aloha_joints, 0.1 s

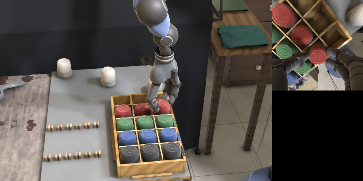R joints 40 78 -78 124 -63 -28 -49, 415 -476 112, 0 -1 -100, -100 5 0, 45, tips 0 -34 176, 15 34 178, -15 33 178. Torso joints 906. Camera 1306 69 972, -64 -47 -61, -59 81 -1
[0.705, 1.365, -1.354, 2.160, -1.108, -0.486, -0.858, 0.30, 0.000, -0.034, 0.176, 0.015, 0.034, 0.178, -0.015, 0.033, 0.178, 0.906]

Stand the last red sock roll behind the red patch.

[0.697, 1.362, -1.357, 2.152, -1.092, -0.494, -0.867, 0.28, 0.000, -0.033, 0.176, 0.015, 0.033, 0.178, -0.015, 0.032, 0.178, 0.906]
